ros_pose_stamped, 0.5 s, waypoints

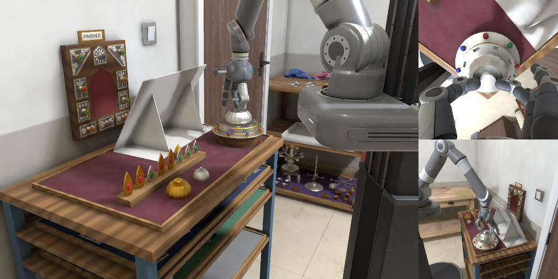R 294 -457 140, 0 -2 -100, 22 -98 2, 27, tips 0 -27 159, 30 95 176, 0 23 161, -30 95 176. Base. Camera 380 871 486, 2 -94 -34, -100 -2 0
pose: {position: {x: 0.2940, y: -0.4568, z: 0.1398}, orientation: {x: 0.994, y: 0.110, z: 0.000, w: 0.011}}
gripper: {position: 0.0267}
thumb: {thumb_x: 0.0000, thumb_y: -0.0267, thumb_z: 0.1591}
index: {index_x: 0.0303, index_y: 0.0950, index_z: 0.1759}
middle: {middle_x: 0.0000, middle_y: 0.0233, middle_z: 0.1607}
ring: {ring_x: -0.0303, ring_y: 0.0949, ring_z: 0.1764}
base: {forward: 0.0000, left: 0.0000, turn_left: 0.000}

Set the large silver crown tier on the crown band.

pose: {position: {x: 0.2940, y: -0.4571, z: 0.1341}, orientation: {x: 0.994, y: 0.111, z: 0.000, w: 0.011}}
gripper: {position: 0.0118}
thumb: {thumb_x: 0.0000, thumb_y: -0.0107, thumb_z: 0.1499}
index: {index_x: 0.0303, index_y: 0.0959, index_z: 0.1757}
middle: {middle_x: 0.0000, middle_y: -0.0016, middle_z: 0.1467}
ring: {ring_x: -0.0303, ring_y: 0.0948, ring_z: 0.1765}
